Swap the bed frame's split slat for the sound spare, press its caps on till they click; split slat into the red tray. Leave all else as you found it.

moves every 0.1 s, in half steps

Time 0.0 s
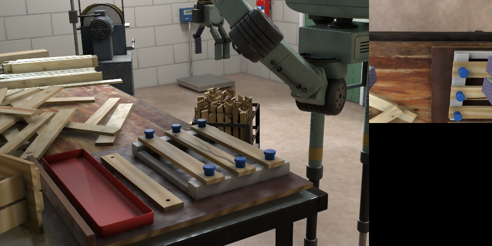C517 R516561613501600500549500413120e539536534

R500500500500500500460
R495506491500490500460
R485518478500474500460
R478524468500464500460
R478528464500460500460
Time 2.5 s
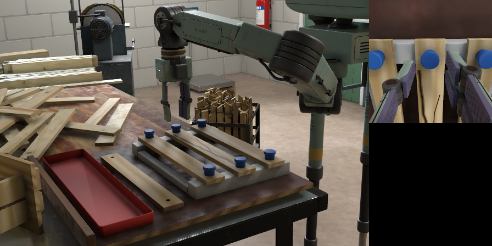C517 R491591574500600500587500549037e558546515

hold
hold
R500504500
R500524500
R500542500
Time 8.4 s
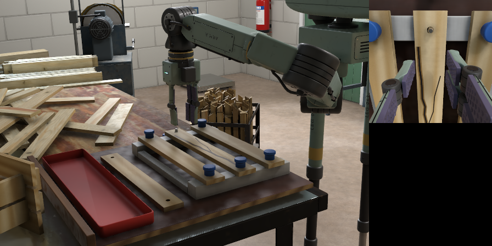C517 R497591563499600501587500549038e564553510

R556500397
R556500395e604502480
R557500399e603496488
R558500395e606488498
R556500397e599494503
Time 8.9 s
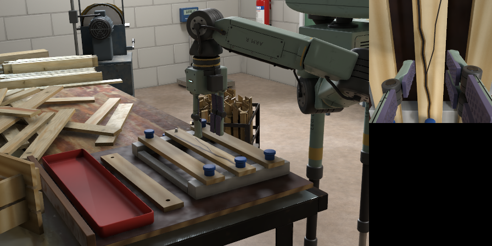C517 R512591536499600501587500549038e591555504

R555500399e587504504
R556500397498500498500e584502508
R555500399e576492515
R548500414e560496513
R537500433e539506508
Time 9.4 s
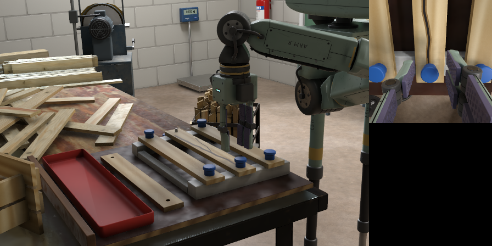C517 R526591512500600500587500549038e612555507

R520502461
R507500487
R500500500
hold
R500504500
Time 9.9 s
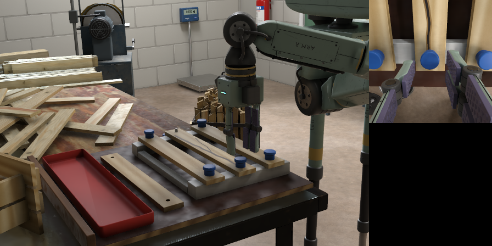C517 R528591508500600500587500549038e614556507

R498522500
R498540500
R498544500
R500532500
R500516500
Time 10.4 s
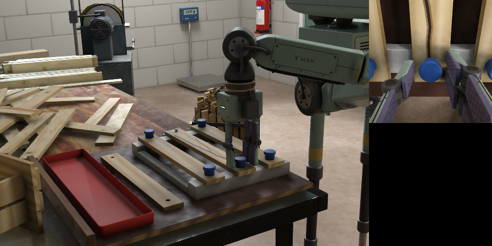C517 R527600509500600500587500549038e615560506

hold
hold
R500500500500500500461
hold
hold
hold
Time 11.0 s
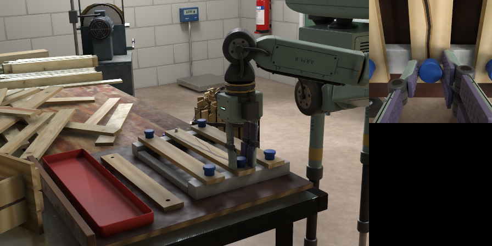C517 R527600508500600500587500549025e615560506

hold
hold
hold
R500498500494500497500
R500494500489500495500
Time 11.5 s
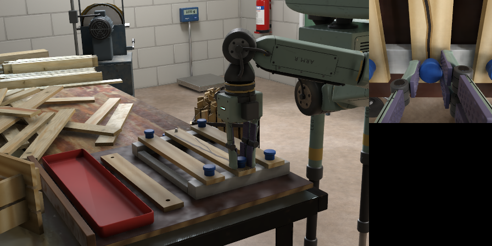C517 R527600508501600499587500549024e615560506

R500494500489500495500
R500496500496500498500
R500478500506500503500
R500460500511500507500
R500468500509500505500
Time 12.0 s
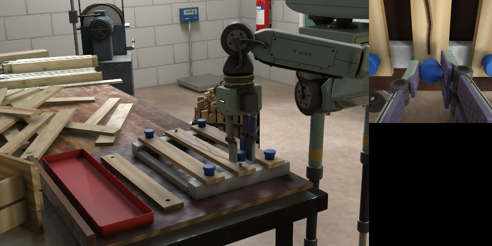C517 R527595508500600498587500549024e614557507

R500488500504500502500
hold
hold
R517500470e517494506
R532504442e534482516
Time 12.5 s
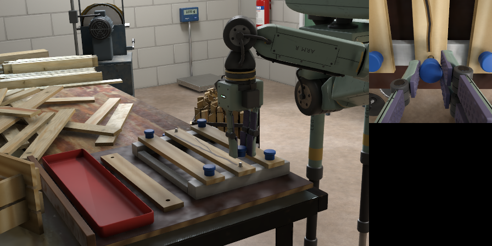C517 R528593507500600500587500549024e615557507

R537522433e540492515
R530546446e529516505
R515564470
R505570489
R502558500
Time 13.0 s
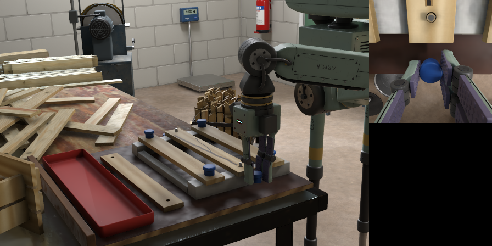C517 R534605496500600500587500549024e622561508

R500536502
R500514500
hold
hold
hold
R500500500500500500514
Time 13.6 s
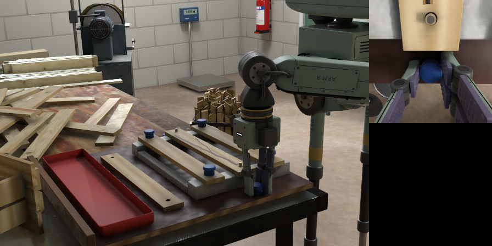C517 R534610496500600500587500549024e623563508

hold
hold
hold
hold
hold
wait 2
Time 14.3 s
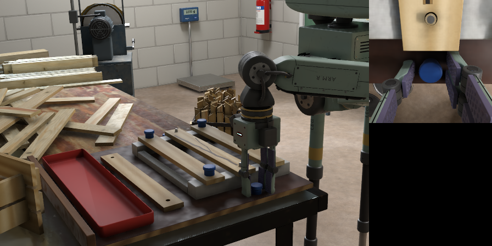C517 R534610496500600500587500549038e623563508

R500472500
R500442502
R496424504
R493430513500500500522
R480452537
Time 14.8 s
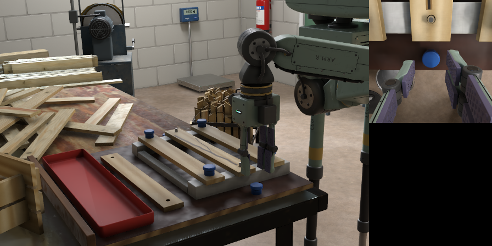C517 R534597497500600500587500549039e621557509

R465472564
R452490586
R448498593
R445502599
R447502599
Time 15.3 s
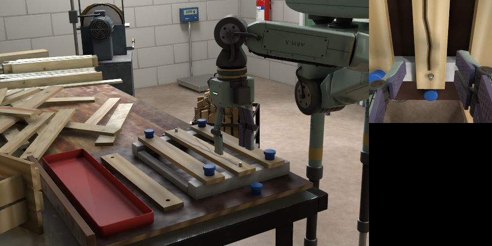C517 R522593517500600499587500549060e610550508

R445502599
R449502595e427488496
R453502582e427504492
R465502562e441506495
R480500537
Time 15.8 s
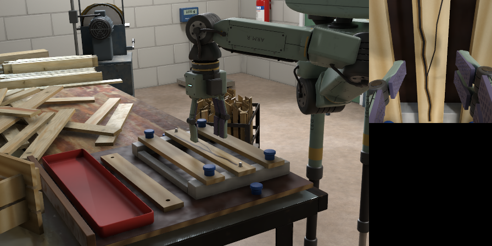C517 R510594540500600499587500549060e593548507

hold
R500500502
hold
R500504500
R500522498
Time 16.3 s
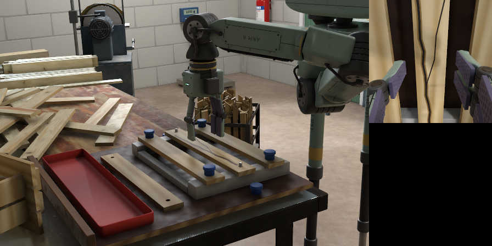C517 R509594541500600500587500549060e591548507

R500542498
R500542500
R500530500
R500514500
hold
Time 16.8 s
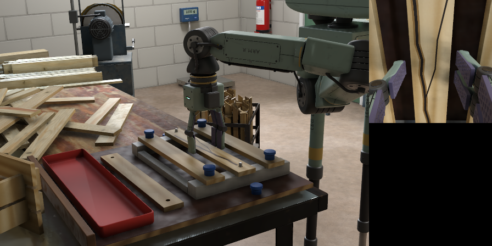C517 R509602541500600500587500549060e592551506

R500500500
R500500500500500500460
R500500500500500500460
R500500500500500500460
R500500500500500500460
R500500500500500500460
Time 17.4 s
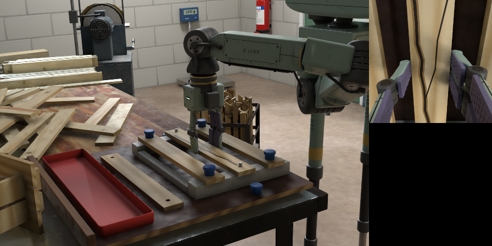C517 R509602541500600500587500549046e592551506

R500500500500500500490
R500500500500500500490
R500500500500500500490
hold
hold
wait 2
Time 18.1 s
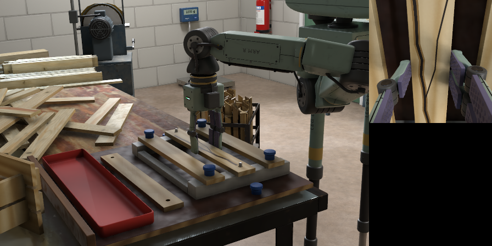C517 R509602541500600500587500549045e592551506

R500478500
R498456500
R494446497
R483454490
R463470478
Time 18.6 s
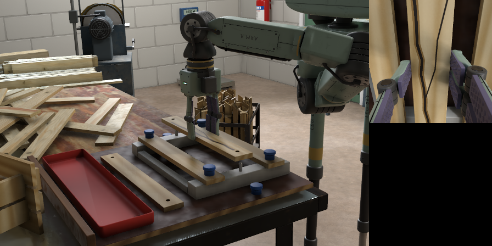C517 R507592540500600500587500549045e590547508

R442486468500498500500
R421496459
R408500452
R401500447
R401500445
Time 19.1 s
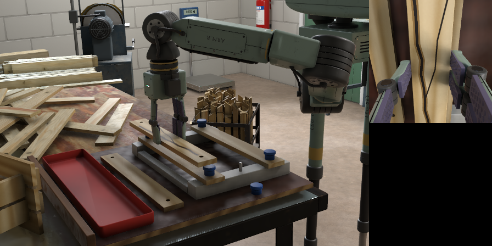C517 R485591528501600501587499550045e573548509

R403500447
R401500447
R399502445498498502500
R401500445
R401500447
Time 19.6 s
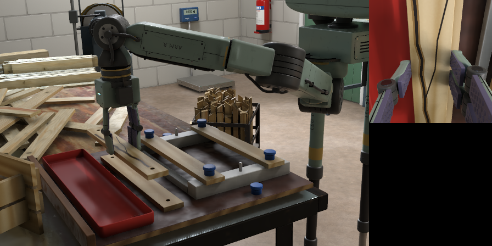C517 R460591514501600501586499550045e550552517

R408502450
R425514460
R446524472
R472520483
hold
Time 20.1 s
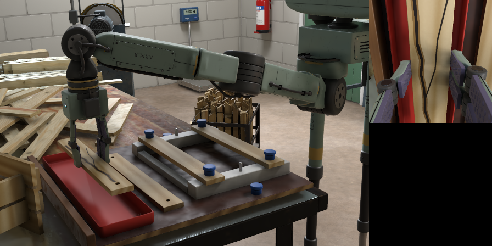C517 R446595506500600500586500550045e530556529

R498500498500500500500
hold
R500500500
R500502500
R494520501
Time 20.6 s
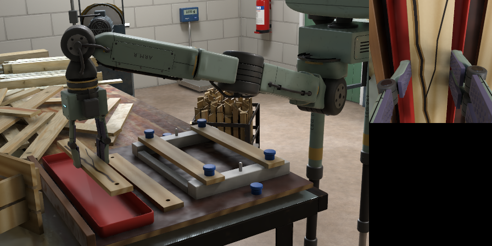C517 R445595506500600500586500550045e530557530

R488544503500502500500
R490558503
R496558500500502500500
R500542500
R500528500
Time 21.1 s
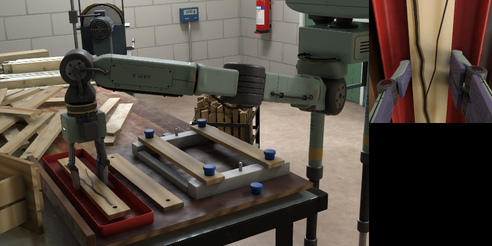C517 R444608507500600500587500549045e530562527

R500514500
R500504500
hold
hold
R500500500500500500512
hold
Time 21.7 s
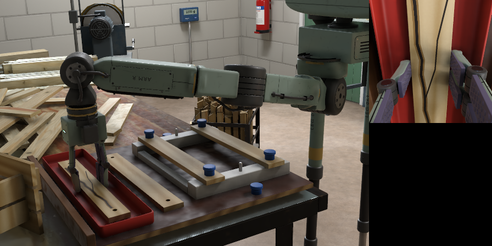C517 R444609507500600500587500549046e531563526

hold
hold
hold
hold
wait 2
R500472500
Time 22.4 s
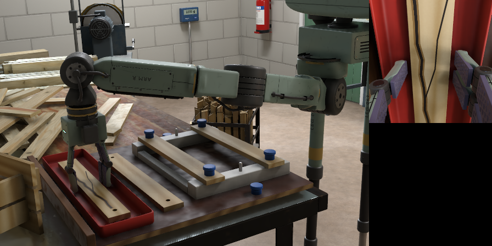C517 R444609507500600500587500549057e531563526

R506444503500500500503
R530438513
R557460524
R584484531500498500500
R599496541
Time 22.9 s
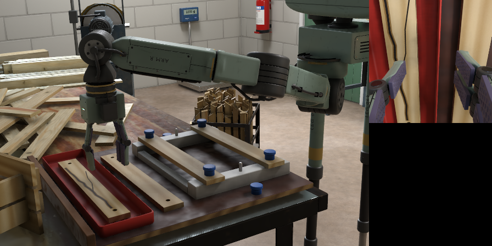C517 R457598512500600499587501550060e542556519

R595500537
R574502530502498498500
R542502519
R515502508
R502502502
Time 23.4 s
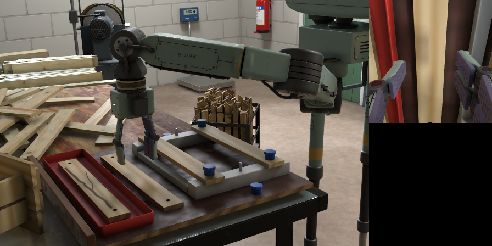C517 R469598517500600499586500551060e558554512

hold
R500504500
R498520500
R498538500
R500546500
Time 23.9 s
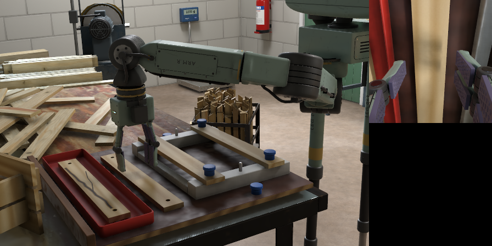C517 R469603517501600500586500551060e558556511

R500542500
R500532500
R500522498
R500510498500500502500
R500504500
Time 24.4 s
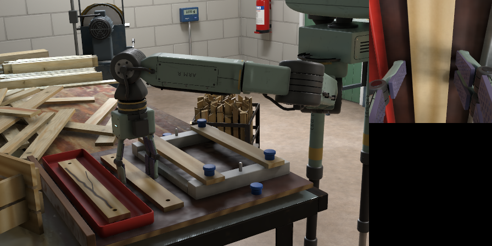C517 R469610517500600500586500551060e558559509

hold
R500500500500500500460
R500500500500500500460
R500500500500500500460
R500500500500500500460
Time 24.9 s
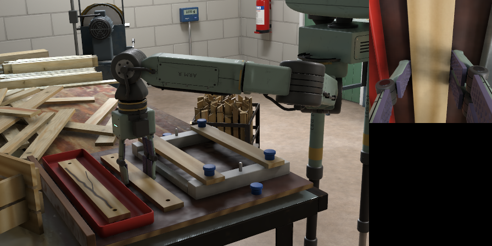C517 R469610517500600500586500551046e559559509

R500500500500500500460
R500500500500500500490
R500500500500500500490
R500500500500500500490
hold
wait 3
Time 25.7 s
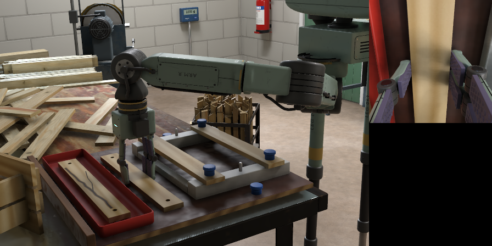C517 R469610517500600500586500551045e559559509

R500472500
R500442500
R502424502
R509426507
R528440519
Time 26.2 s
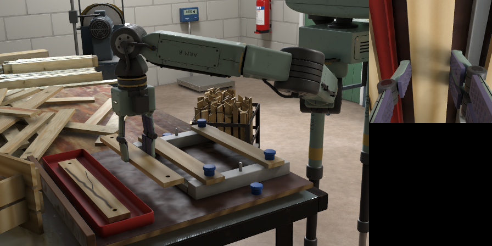C517 R470595518500600500586500551045e559553512

R552458530
R575480542500502498500
R588494550
R595500555e583484486
R595500557
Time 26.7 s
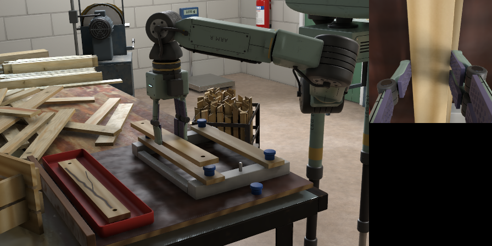C517 R491591530500600499587501550045e575548509

R595500557502502500500
R593504554
R571516540
R548526529
R524520515
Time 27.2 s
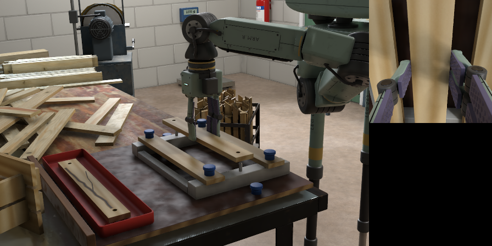C517 R509594541499600500587501549045e591548507

R509508505
hold
hold
hold
R500508500
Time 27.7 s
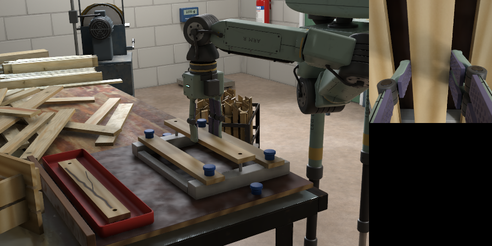C517 R509595541500600500587500549045e592548507

R500518500
R500522500
R500522498
R500524500
R500526500
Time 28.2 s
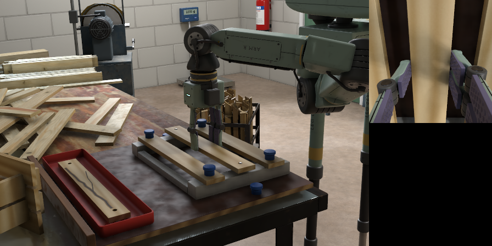C517 R509601541500600500587500549045e592550506

R500516500
hold
hold
R500502500500500500512
hold
hold
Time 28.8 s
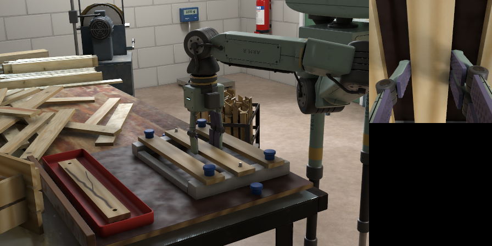C517 R509602541500600500587500549050e592551506

hold
hold
hold
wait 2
R500470502
R497444508500500500485
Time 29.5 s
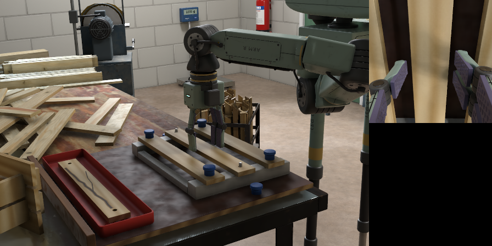C517 R509598541500600500587500549057e592551506

R483446530
R468468556e443486509
R455488580e416500508
R448496593e405494517
R447500597e398500522
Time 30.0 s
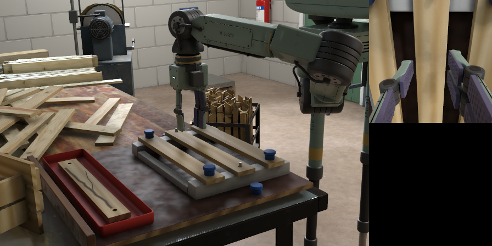C517 R499592559500600500587500549042e576547509

R445500601e392508527
R445502601e397502536
R447502599e406494543
R454510588e410514539
R462522569e425528529
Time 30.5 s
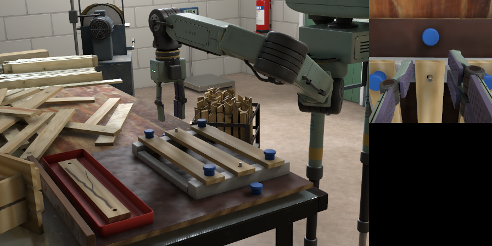C517 R486594583500600499587500549042e550547519

R477542541
R490552517
R498536502
R500514500
R500500500502500500500
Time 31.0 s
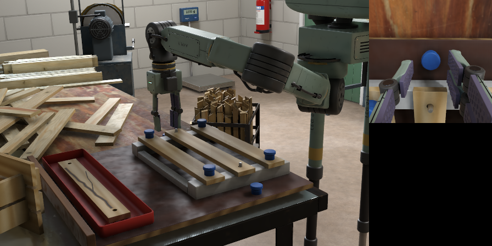C517 R484602587500600500587500549042e543552520

hold
R500502498
R500518500
R502534502
R502534500
